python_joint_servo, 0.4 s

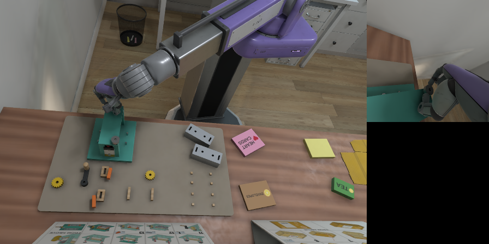R joints 60 82 141 -37 -80 89, 273 -612 112, 0 1 -100, -81 -59 0, 6, tips 18 28 104, 18 66 105, 7 32 70, -8 28 65, -17 31 57. Torso joints 697. Base. Camera 785 -605 766, -53 28 -81, 23 96 18
arm.servo_j([1.054, 1.436, 0.141, -0.651, -1.400, 1.553])
arm.gripper.move(0.006)
arm.move_thumb(0.018, 0.028, 0.104)
arm.move_index(0.018, 0.066, 0.105)
arm.move_middle(0.007, 0.032, 0.070)
arm.move_ring(-0.008, 0.028, 0.065)
arm.move_little(-0.017, 0.031, 0.057)
torso.move(0.697)
base.move(0.000, 0.000, 0.000)

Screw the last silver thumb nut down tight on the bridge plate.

arm.servo_j([1.182, 1.418, 0.070, -0.306, -0.837, 0.517])
arm.gripper.move(0.012)
arm.move_thumb(0.016, 0.024, 0.104)
arm.move_index(0.017, 0.070, 0.105)
arm.move_middle(0.007, 0.034, 0.078)
arm.move_ring(-0.009, 0.029, 0.071)
arm.move_little(-0.018, 0.032, 0.062)
